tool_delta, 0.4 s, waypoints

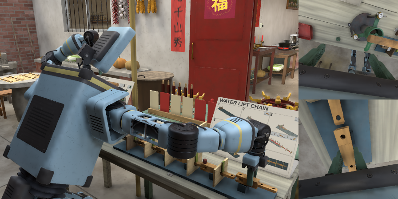R 386 594 873, 0 100 1, 65 -1 76, 27. L -341 281 1561, 0 100 0, 77 0 -64, 110. Base. Camera 648, -1 29 96, 100 2 0

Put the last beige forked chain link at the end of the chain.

R514500508500500500473 L500500500 B500500500
